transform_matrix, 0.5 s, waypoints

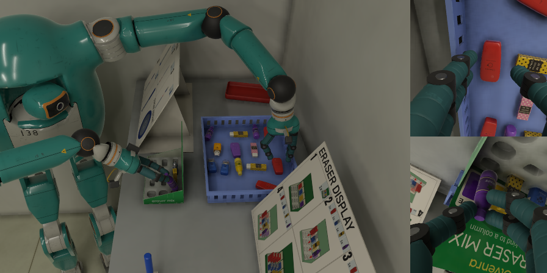R 395 258 84, 27 75 -60, -92 1 -39, 8, tips 0 -10 144, 12 16 147, -12 13 146. L 451 621 80, 7 16 -98, -43 -89 -18, 36, tips 0 42 146, 12 -9 156, -12 -13 156. Base. Camera 1104 35 862, -68 34 -65, 43 90 2
right matrix: 0.289 -0.919 0.266 0.395 -0.659 0.011 0.752 0.258 -0.695 -0.393 -0.602 0.084; gripper: 0.008; thumb: 0.000 -0.010 0.144; index: 0.012 0.016 0.147; middle: -0.012 0.013 0.146
left matrix: 0.902 -0.426 0.073 0.451 -0.432 -0.888 0.159 0.621 -0.003 -0.175 -0.985 0.080; gripper: 0.036; thumb: 0.000 0.042 0.146; index: 0.012 -0.009 0.156; middle: -0.012 -0.013 0.156
base: 0.000 0.000 0.000

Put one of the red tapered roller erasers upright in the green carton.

right matrix: 0.281 -0.919 0.276 0.396 -0.659 0.024 0.752 0.258 -0.698 -0.393 -0.599 0.082; gripper: 0.000; thumb: 0.000 -0.005 0.142; middle: -0.012 0.005 0.143
left matrix: 0.907 -0.414 0.075 0.452 -0.420 -0.893 0.160 0.621 0.001 -0.177 -0.984 0.079; gripper: 0.028; thumb: 0.000 0.034 0.144; middle: -0.012 -0.014 0.156
